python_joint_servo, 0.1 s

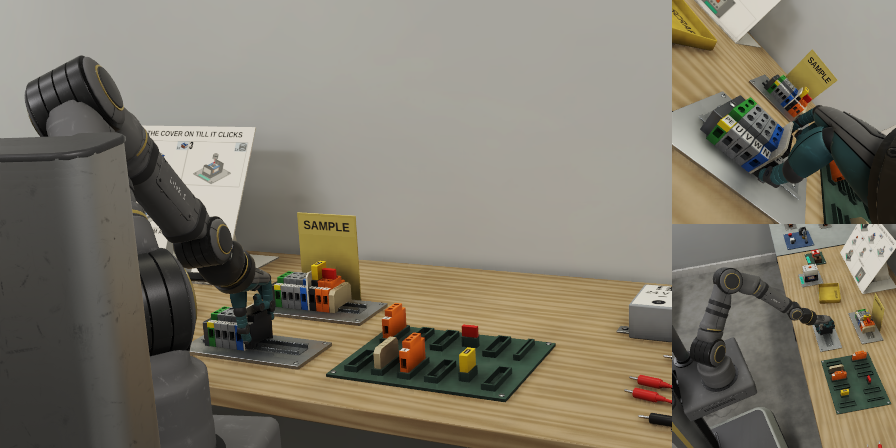R joints -43 41 -37 110 23 -7 15, 575 56 41, 19 -2 -98, 95 -26 19, 37, tips 13 5 105, 13 71 106, 5 38 53. Torso joints 501. Base. Camera -842 -444 555, 94 25 -24, 24 -97 -7
arm.servo_j([-0.748, 0.713, -0.639, 1.925, 0.393, -0.125, 0.262])
arm.gripper.move(0.037)
arm.move_thumb(0.013, 0.005, 0.105)
arm.move_index(0.013, 0.071, 0.106)
arm.move_middle(0.005, 0.038, 0.053)
torso.move(0.501)
base.move(0.000, 0.000, 0.000)

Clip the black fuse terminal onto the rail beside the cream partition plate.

arm.servo_j([-0.760, 0.723, -0.644, 1.921, 0.402, -0.124, 0.266])
arm.gripper.move(0.022)
arm.move_thumb(0.014, 0.025, 0.103)
arm.move_index(0.014, 0.052, 0.104)
